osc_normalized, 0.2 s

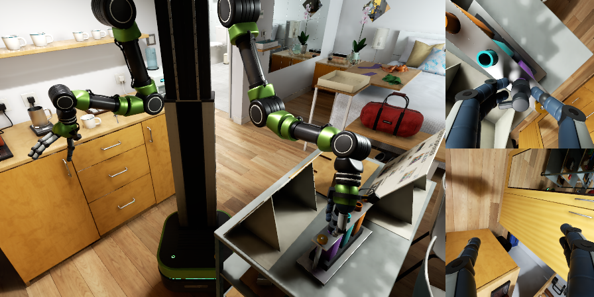R 301 -481 198, 45 -45 -77, 74 -29 61, 126, tips 0 -75 146, 12 74 147, -12 74 147. L 613 480 161, -3 -1 -100, 98 -22 -2, 34, tips 0 26 145, 12 -25 146, -12 -25 146. Base. Camera 1130 156 744, -85 1 -53, 1 100 0

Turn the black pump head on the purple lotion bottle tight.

[0.002, -0.002, -0.001, 0.000, 0.000, 0.000, -1.00, 0.000, 0.000, 0.000, 0.000, 0.000, 0.000, 0.000, 0.000, 0.000, 0.002, 0.001, 0.001, 0.003, -0.007, 0.217, 0.44, 0.000, 0.000, 0.000, 0.000, 0.000, 0.000, 0.000, 0.000, 0.000, 0.000, 0.000, 0.000]
